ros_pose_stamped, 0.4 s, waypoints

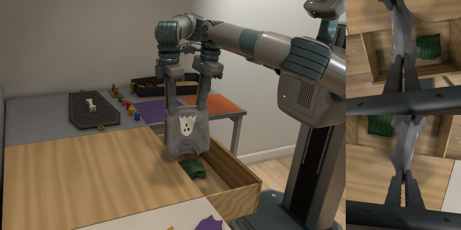R 675 -21 974, -9 0 -100, 0 100 0, 8. L 561 -20 974, 9 0 -100, 0 -100 0, 6. Base. Camera 1102 904 1423, -39 -82 -42, -91 40 6
right_pose: {position: {x: 0.6748, y: -0.0209, z: 0.9742}, orientation: {x: -0.001, y: -0.999, z: 0.001, w: 0.043}}
right_gripper: {position: 0.0080}
left_pose: {position: {x: 0.5613, y: -0.0203, z: 0.9744}, orientation: {x: -0.999, y: 0.000, z: -0.047, w: 0.000}}
left_gripper: {position: 0.0058}
base: {forward: 0.0000, left: 0.0000, turn_left: 0.000}

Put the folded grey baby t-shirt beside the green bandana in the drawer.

right_pose: {position: {x: 0.6763, y: -0.0206, z: 0.9726}, orientation: {x: -0.001, y: -0.999, z: 0.001, w: 0.044}}
right_gripper: {position: 0.0073}
left_pose: {position: {x: 0.5621, y: -0.0204, z: 0.9735}, orientation: {x: -0.999, y: -0.002, z: -0.046, w: 0.004}}
left_gripper: {position: 0.0000}
base: {forward: -0.0755, left: 0.0000, turn_left: -0.002}
